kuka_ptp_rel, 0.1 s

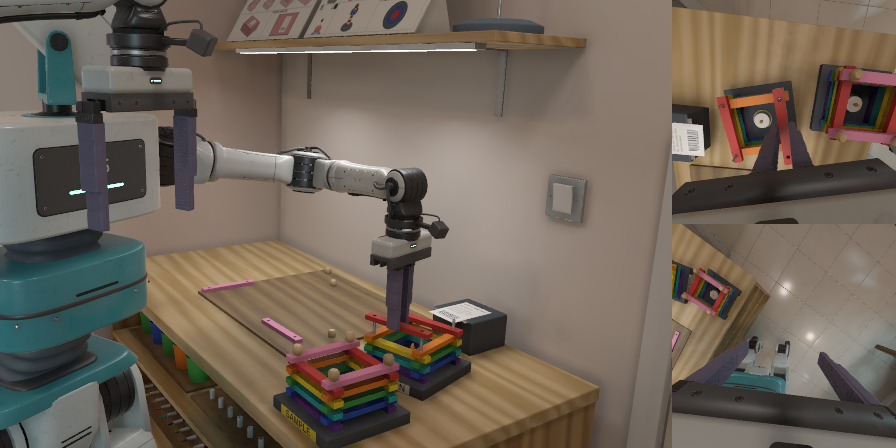R joints 137 31 -100 101 -47 98 -110, 356 -110 405, 0 0 -100, 0 -100 0, 128. L joints 71 63 -69 91 -98 94 14, 477 398 122, 0 0 -100, -21 -98 0, 17. Torso joints 385. Base. Camera 925 -667 572, -47 85 -23, 87 49 3

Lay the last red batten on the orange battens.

L: PTP_REL {A1 -0.80, A2 -0.06, A3 -0.25, A4 -0.16, A5 -0.37, A6 -0.99, A7 -0.07}
L: GRIP(0.0)
